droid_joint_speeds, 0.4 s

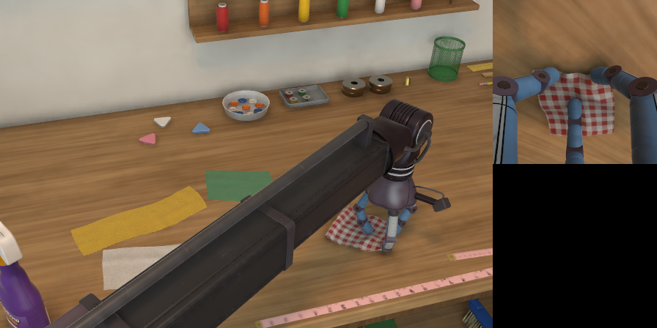R joints 13 217 215 0 -90 -159, 900 -197 815, 1 0 -100, -83 55 -1, 41, tips 0 -29 146, 24 14 146, -25 14 147. Torso joints 581. Camera 84 -362 1580, 69 39 -60, 49 -87 0

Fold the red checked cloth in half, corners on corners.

[0.00, 0.002, 0.002, 0.00, 0.00, 0.00, 0.75, 0.000, 0.011, 0.001, -0.007, -0.006, 0.000, 0.008, -0.002, 0.000, 0.002]
